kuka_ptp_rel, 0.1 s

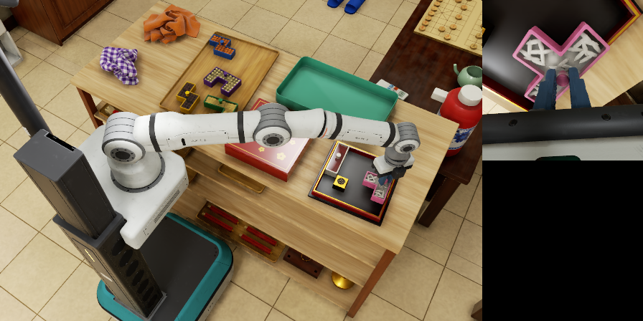R joints 58 78 27 0 74 -108, 465 -651 73, 0 0 -100, 76 -64 0, 15. Torso joints 546. Base. Camera -400 -681 1314, 46 31 -83, 53 -85 -2

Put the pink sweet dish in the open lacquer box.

PTP_REL {A1 0.00, A2 0.67, A3 -1.02, A4 0.00, A5 0.36, A6 0.00}
GRIP(0.0)
